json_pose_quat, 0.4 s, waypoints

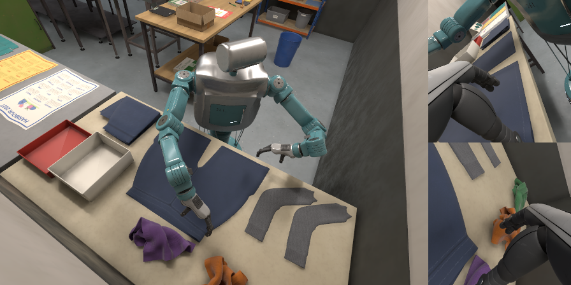R 786 -159 904, 29 -18 -94, 53 85 0, 96, tips 15 -12 123, 21 106 124, 4 106 125. L 477 189 896, -10 -17 -98, 24 95 -19, 96, tips 15 12 123, 21 -106 124, 4 -106 125. Base. Camera 1010 -151 1684, -61 7 -79, 2 100 7
{"right": {"position": [0.786, -0.159, 0.904], "rotation": [0.167, 0.273, 0.946, -0.047], "gripper": 0.096, "thumb": [0.015, -0.012, 0.123], "index": [0.021, 0.106, 0.124], "middle": [0.004, 0.106, 0.125]}, "left": {"position": [0.477, 0.189, 0.896], "rotation": [0.041, -0.124, -0.987, 0.090], "gripper": 0.096, "thumb": [0.015, 0.012, 0.123], "index": [0.021, -0.106, 0.124], "middle": [0.004, -0.106, 0.125]}, "base": [0.000, 0.000, 0.000]}

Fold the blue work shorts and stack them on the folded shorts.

{"right": {"position": [0.786, -0.159, 0.905]}, "left": {"position": [0.494, 0.158, 0.894], "rotation": [0.000, -0.274, -0.962, 0.001]}}
